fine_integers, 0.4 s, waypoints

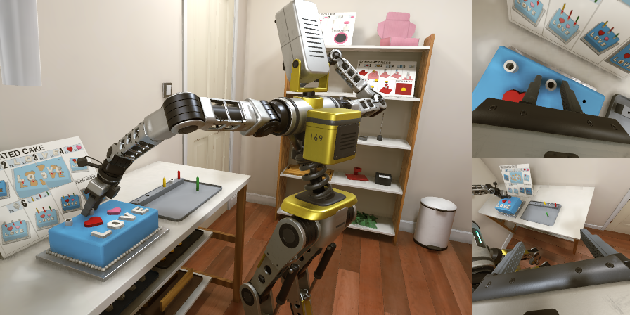R 303 -279 486, 40 67 -62, 83 -55 -5, 110. L 345 650 105, 39 34 -86, 65 -76 0, 38. Base. Camera -621 931 527, 71 -65 -26, -67 -74 4
30294,-27900,48606,-22010,-11539,-10234,11000,34490,64960,10474,-26826,-9816,-7461,3822,0,0,0

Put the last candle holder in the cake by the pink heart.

30288,-27906,48607,-22008,-11539,-10235,11000,36255,61911,13257,-26987,-9364,-7610,3884,5,-3,-1
